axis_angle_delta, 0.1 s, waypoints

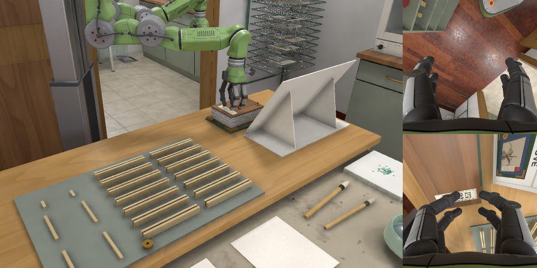R 541 -229 101, -3 -9 -100, 44 -89 7, 34, tips 18 -25 147, 18 25 147, -18 25 146, -18 -25 146. L 438 354 169, 0 -1 -100, -94 33 0, 126, tips 19 74 147, 18 -74 147, -18 -74 147, -18 74 147. Base. Camera 352 -1447 651, 5 87 -49, 100 -5 2

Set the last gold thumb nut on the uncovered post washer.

right position: -2.4 -6.3 -0.8; rotation: -0.37 0.24 0.90 8.4; gripper: 3.4; index: 0.0 0.0 0.0; middle: 0.0 0.0 0.0; ring: 0.0 0.0 0.0
left position: 0.1 0.0 -0.1; rotation: 0.09 -0.04 -0.99 0.3; thumb: 0.0 -0.1 0.0; index: 0.0 0.0 0.0; middle: 0.0 0.1 0.0; ring: 0.0 0.0 0.0
base: 0.0 0.0 0.0
